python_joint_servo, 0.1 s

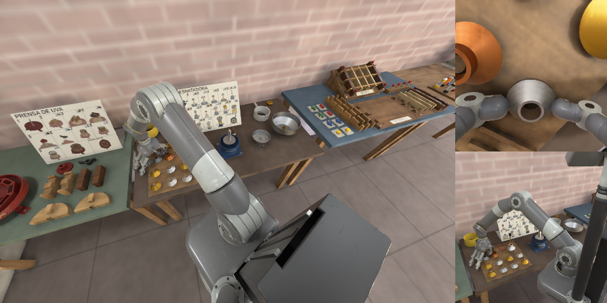R joints -1 51 11 85 -25 52 -97, 680 98 3, 0 1 -100, -15 99 1, 45, tips 0 -36 157, 30 120 161, 0 32 159, -30 120 161. Torso joints 700. Base. Camera -6 108 792, 45 -39 -80, -65 -76 0
arm.servo_j([-0.026, 0.894, 0.186, 1.483, -0.428, 0.906, -1.686])
arm.gripper.move(0.045)
arm.move_thumb(0.000, -0.036, 0.157)
arm.move_index(0.030, 0.120, 0.161)
arm.move_middle(0.000, 0.032, 0.159)
arm.move_ring(-0.030, 0.120, 0.161)
torso.move(0.700)
base.move(0.000, 0.000, 0.000)

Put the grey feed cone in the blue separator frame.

arm.servo_j([-0.019, 0.905, 0.193, 1.480, -0.423, 0.904, -1.695])
arm.gripper.move(0.030)
arm.move_thumb(0.000, -0.029, 0.156)
arm.move_index(0.030, 0.112, 0.167)
arm.move_middle(0.000, 0.022, 0.156)
arm.move_ring(-0.030, 0.112, 0.167)
